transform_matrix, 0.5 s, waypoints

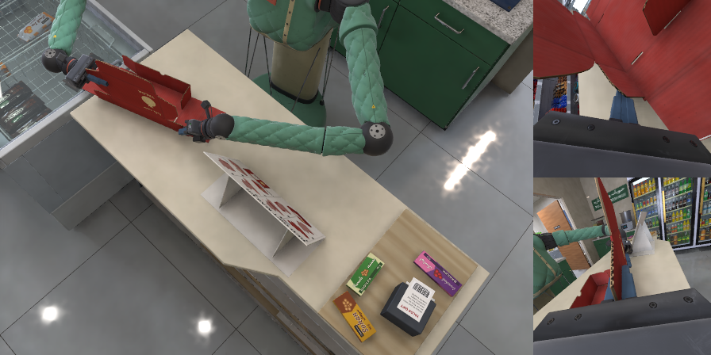R 778 -346 167, -10 99 0, 99 10 -5, 2. L 751 -59 43, 16 -77 -62, -51 48 -72, 0. Base. Camera 1378 578 1499, -39 -18 -90, -51 86 5
right matrix: 0.046 0.994 -0.100 0.778 0.000 0.100 0.995 -0.346 0.999 -0.046 0.005 0.167; gripper: 0.002
left matrix: -0.847 -0.506 0.162 0.751 -0.430 0.475 -0.767 -0.059 0.311 -0.720 -0.621 0.043; gripper: 0.000
base: 0.000 0.000 0.000

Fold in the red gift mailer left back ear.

right matrix: 0.051 0.993 -0.102 0.777 0.005 0.102 0.995 -0.346 0.999 -0.051 0.001 0.164; gripper: 0.000
left matrix: -0.841 -0.418 0.344 0.695 -0.541 0.624 -0.564 -0.101 0.021 -0.660 -0.751 0.039
base: 0.000 0.000 -0.002
